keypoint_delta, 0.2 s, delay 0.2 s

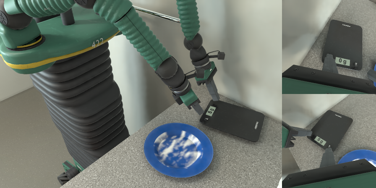R 191 609 660, 51 85 13, 24 0 -97, 0. L 282 634 764, 40 88 -25, -53 0 -85, 0. Camera 681, -3 62 79, 100 5 0

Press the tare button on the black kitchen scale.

R524515506499500503500500494 L506515497499501500499501500
